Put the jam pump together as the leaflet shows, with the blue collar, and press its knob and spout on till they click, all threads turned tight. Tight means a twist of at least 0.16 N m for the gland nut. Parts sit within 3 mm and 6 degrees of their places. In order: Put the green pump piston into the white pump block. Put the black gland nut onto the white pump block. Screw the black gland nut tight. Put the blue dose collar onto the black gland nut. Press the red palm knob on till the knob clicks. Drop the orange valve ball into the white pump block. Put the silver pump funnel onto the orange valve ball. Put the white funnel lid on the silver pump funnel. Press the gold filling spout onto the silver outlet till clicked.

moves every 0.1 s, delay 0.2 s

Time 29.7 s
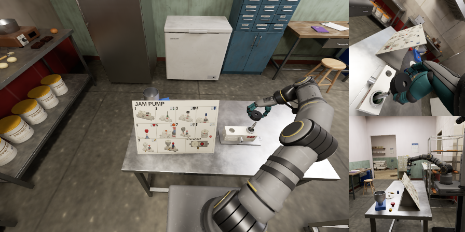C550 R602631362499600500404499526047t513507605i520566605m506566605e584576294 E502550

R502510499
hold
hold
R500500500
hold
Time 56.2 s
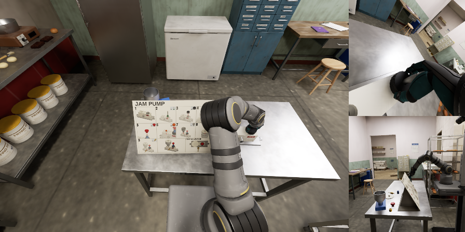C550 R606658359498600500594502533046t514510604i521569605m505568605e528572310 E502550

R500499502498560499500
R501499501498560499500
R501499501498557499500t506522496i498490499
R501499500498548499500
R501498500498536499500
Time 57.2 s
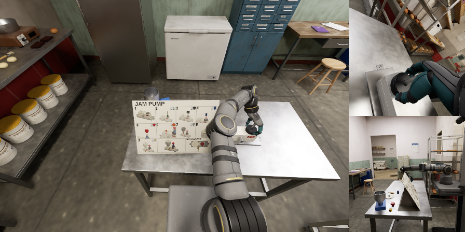C550 R606658360500600501547501411046t510510604i520569605m505569605e542602321 E502550

R501499500t505516498i499492499m501493499
Rt502505500i500498500m500498500
R501499500498498500500t500499500i500501500m500501500
R501500500498496500500t500499500i500501500m500501500
R500500500499487500500t501499500i500502500m500502500
R499500500499476500500t501499500i500503500m500503500
R499500500500460500500t501494500i500506500m500506500e451491495
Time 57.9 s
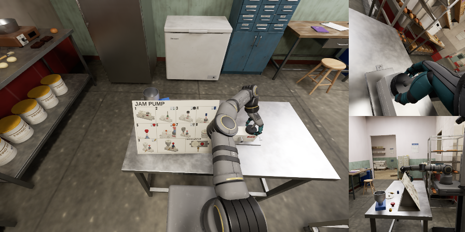C550 R606658360500600500547500412050t509508604i520570605m504570606e543602321 E502550

R499500500500448500500t502493500
R500499500500440499500t502496500i500503500m501503500
R500499499499437499500t502500500
R500499499499436499500
R500500499499436499500
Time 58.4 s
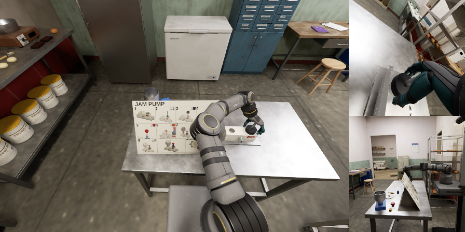C550 R606658360499600501588501453062t512502604i520576605m505576606e525597318 E502550

R499502499500439499500
R499502498500442500500
R499499500501449500500
R500495502501456499500e584454455
R500495503502462499500e576474456
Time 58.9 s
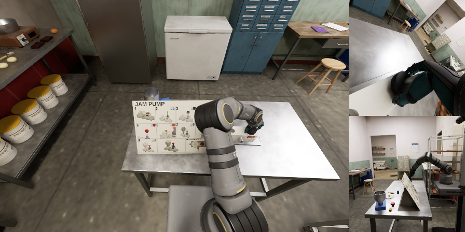C550 R606660359499600498590502544061t513503604i520576605m505576606e531569308 E502550

R500495503502464500500
R501495502501460500500
R502494503501455501500e558505464
R502495503502450501500e549512474
R502496503502444502500e541519486
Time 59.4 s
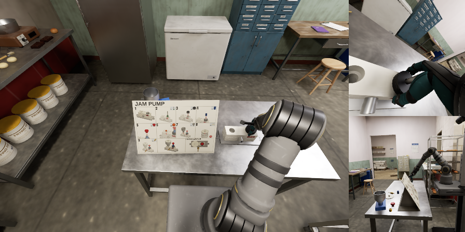C550 R605659360501600498548501588061t513503604i520576605m505576606e564557290 E502550

R501498502501440502500
R502499500501437502500
R501500499500436501500
R502500498500436501500
R501501498499441501500
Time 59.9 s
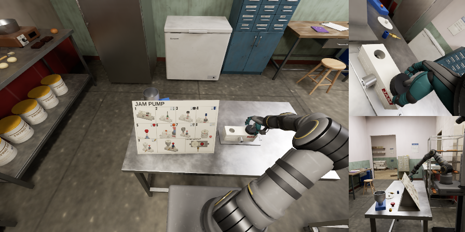C550 R606658361501600500466501594061t513503604i520576605m505576606e581565285 E502550

R501501498499449501500
R501500499499462501500
R500500499499479500500
R500500500
hold
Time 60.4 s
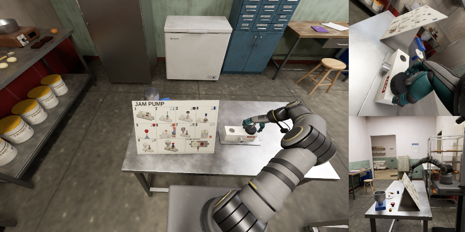C550 R606658360500600500407500537061t513503604i520576605m505576606e588583294 E502550

hold
hold
Rt500506500i500496500m500495500
hold
Rt500506500i500496500m500495500
Rt500505500i500496500m500495500
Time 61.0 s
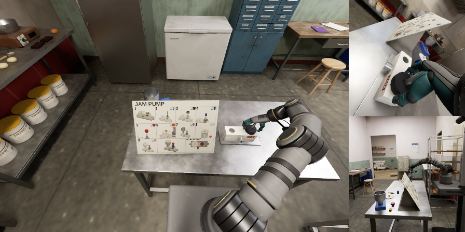C550 R606658360501600500405501531059t513504604i520575606m505575606e588586296 E502550

Rt500505500i500496500m500495499
R500500500500502500500i500499500m500498499
R500500500500509500500t501514499i500495500m500494499
R500500500500517500500t502523496i499490499m500489498
R500499500500529500500t502525495i499488499m500488497
R500499500500539500500t502525495i499487499m500486497
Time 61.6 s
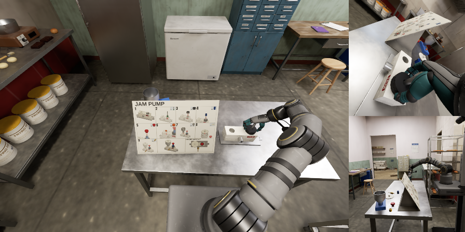C550 R606658360501600500406501534049t512510604i520571605m505570605e588585295 E502550

R500499500501545500500t502525495
R500499500501547500500
R500500500501547500500m499487497
R500500500500547500500
R500499500500547500500
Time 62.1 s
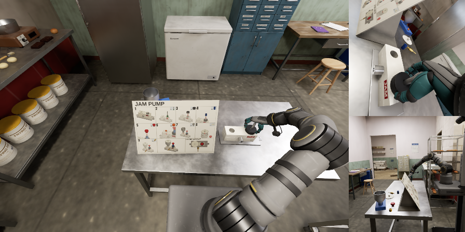C550 R606658360501600500438501579047t513511605i520570606m506569605e586571287 E502550

R500499501500547500500
R500499501501547500500
R500500501501546499500
R500500501500543499500
R500500500500540499500
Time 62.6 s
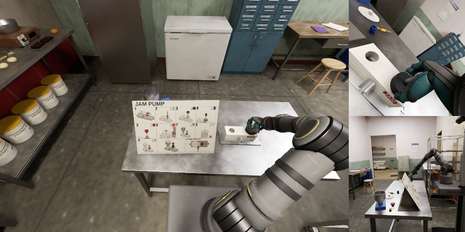C550 R606658360500600499506501600046t513510605i520569606m505569605e577560284 E502550

R500501500500538500500
R500501500500536500500e434506539
R500501501500534499500
R501501500499536499500e419532543
R501500501499541499500
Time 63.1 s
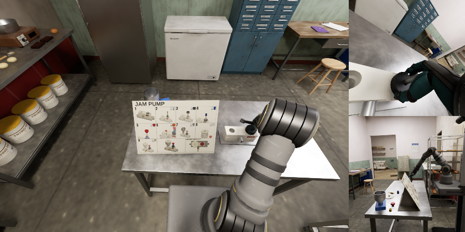C550 R606659360499600500563501578046t513511605i520570606m505569605e556557295 E502550

R501499501499545498500
R500498502499546497500
R501498502499547498500
R501499502499547498500
R501499501499547499500
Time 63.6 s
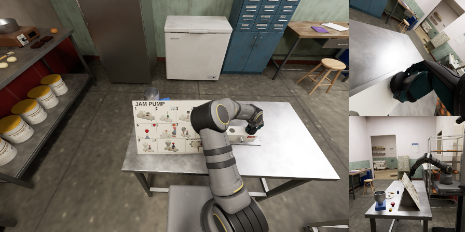C550 R606658360499600501596501526046t514510605i520570606m505569605e523578311 E502550

R501499500498547499500
R501499499498548499500t507526494
R501499499498548499500t509526494
R501499499499545499500t513526495i497489498
R501499500499540500500t517525495
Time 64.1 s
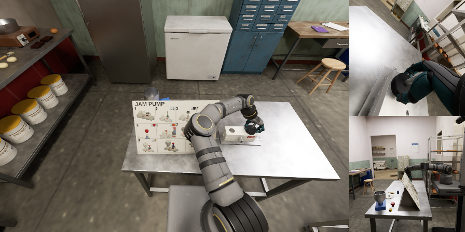C550 R606658360499600501590501457046t505511604i521569606m506570605e523598318 E502550

R501498500499533500500t522525495
R500499499498527501500
R499501498498518501500t521525495m498486497
R501501499499510500500
hold
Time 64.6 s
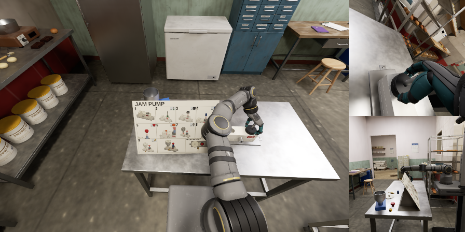C550 R606658360501600501554500416044t506512604i521568605m506569605e539603321 E502550

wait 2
Rt512517498i498493500m500492499
Rt503504500i499498500m500498500
R501502500500500501500t500499500i500501500m500501500
R501502500500499501500i500502500m500501500
R501502500499491501500t501499500i500502500m500502500
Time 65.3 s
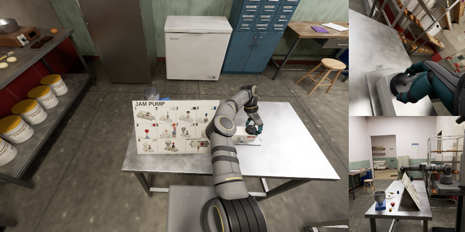C550 R606658360501600500547500412045t507511604i521568605m504568605e542604321 E502550

R500502500499482500500t502498500i500503500m500502500
R500501500499469500500t503492500i500506500m500507500e462495497
R500500499500459500500t505491500i500507500m501509500
R500499499500452500500t504494500i499504500m501506500e451486490
R499499499500451499500t503499500i499500500m501501500
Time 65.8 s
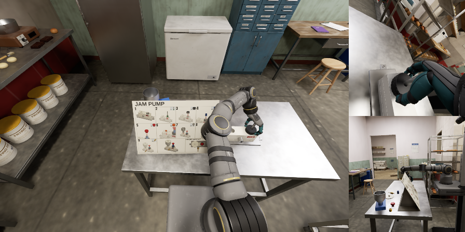C550 R606658360500600500563500422053t508507604i521573605m504573605e535602321 E502550

R500499499499456499500m500497500
R500499499499465499500t501502500i500499500
R500500500499478499500
R500500500
hold
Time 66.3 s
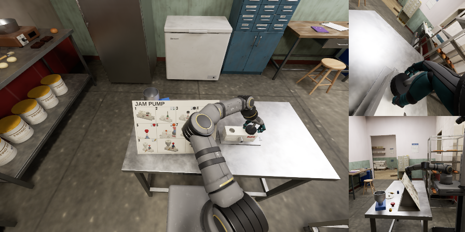C550 R606658360500600500598500478061t512502604i520576605m505576605e520594316 E502550

hold
hold
Rt500507501i500495500m500495500
hold
Rt500506500i500495500m500495500
Rt500499500i500495500m500495500
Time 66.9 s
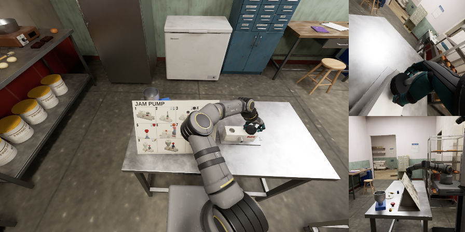C550 R606658360501600499599499487055t512506605i520573605m505573605e518592315 E502550

Ri500495500m500495500
R501500500500502501500t500501500i500499500m501500500
R500500500500508500500t501511499i500497500m500497499
R500500500500516500500t501521497i499493499m500492498
R500500500500527500500t502526495i499488498m500488497
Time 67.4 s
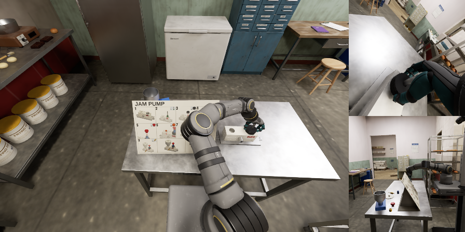C550 R606658360500600500599500486050t512506605i520569605m505570606e519592316 E502550

R501500500501536500500t503524496
R501500499500541500500t507525495i498486498m499485497e530522511
R500500498500543500500t513525496
R500499499500540500500t518526496
R500499500500536500500t521525496
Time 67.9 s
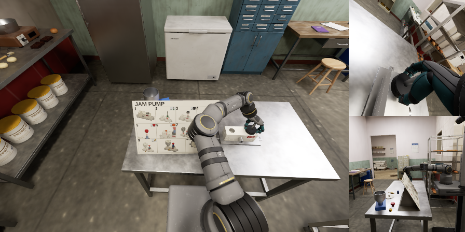C550 R606658360501600500583499444044t502511603i522567605m506568605e525600319 E502550

R501499502500529500500t524525496i496487498
R500500500500523501500
R501502501500514501500
hold
Rt517526494i496487498
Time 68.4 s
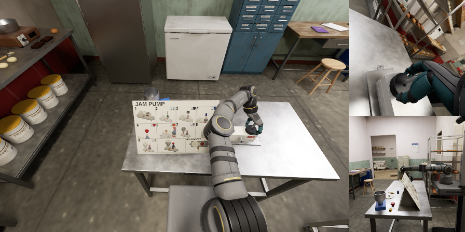C550 R606658360501600499550499414043t508511604i522566605m505567605e540604321 E502550

R501502500501502500500
hold
hold
hold
R501501501500501500500t512520497i497490499m499491498
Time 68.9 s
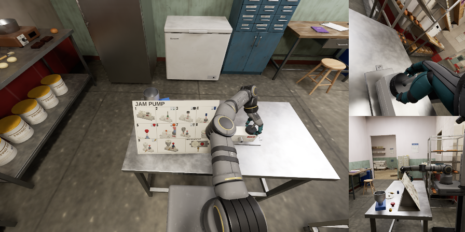C550 R606658360501600499548499412044t508511604i521566605m505567605e542604321 E502550

R502498501t505507500i499497500m500497500
R502491501t500499500i500501500m500501500
R502483500500501500500t501498500i500501500
R501472500t501498500i500502500m500501500
R500467500t501498500i500502500m500502500
R500464500t502493500i500508500m500508500e501487498
